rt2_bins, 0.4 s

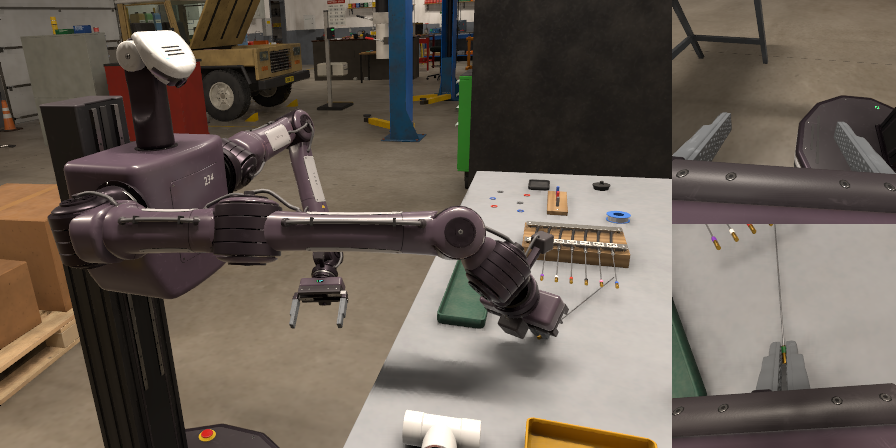R 772 -37 868, 31 61 -73, 90 -44 0, 5. L 264 230 654, 15 -87 -47, -99 -12 -10, 110. Camera 755 -873 1343, -34 88 -34, 94 34 -5

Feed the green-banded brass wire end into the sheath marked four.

0 126 128 134 129 124 136 254 128 128 128 128 128 128 0
